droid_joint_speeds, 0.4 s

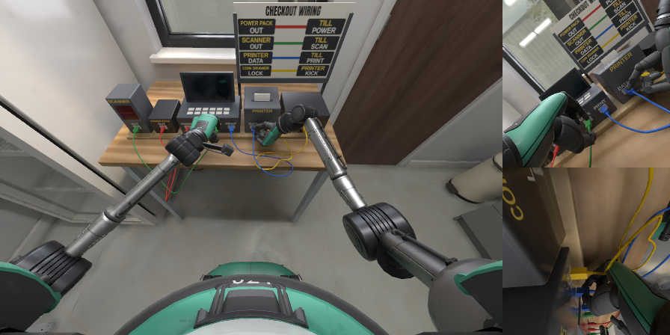R joints 38 9 -22 77 48 -72 156, 626 -17 856, 63 75 -20, -31 0 -95, 0, tips 10 42 122, 16 62 127, 7 45 62, -10 43 56, -22 42 51. L joints 23 34 -36 112 -5 -49 47, 572 121 883, 50 -8 -86, -86 12 -50, 13, tips 15 -27 124, 15 -67 125, 6 -43 74, -10 -41 66, -21 -39 59. Torso joints 262. Base. Head 0 49. Camera 123 0 1305, 58 0 -82, 0 -100 0

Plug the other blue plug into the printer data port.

[-0.01, 0.00, 0.00, 0.02, -0.01, 0.00, 0.01, 1.00, -0.024, -0.075, 0.038, -0.019, 0.107, 0.052, 0.000, 0.000, 0.000, 0.000, 0.000, 0.000, 0.000, 0.000, 0.000, 0.00, 0.00, 0.00, 0.00, 0.00, 0.00, 0.00, 0.86, 0.000, 0.000, 0.000, 0.000, 0.000, 0.000, 0.000, 0.000, 0.000, 0.000, 0.000, 0.000, 0.000, 0.000, 0.000, 0.000, 0.000, 0.000, 0.000, 0.00, 0.00]
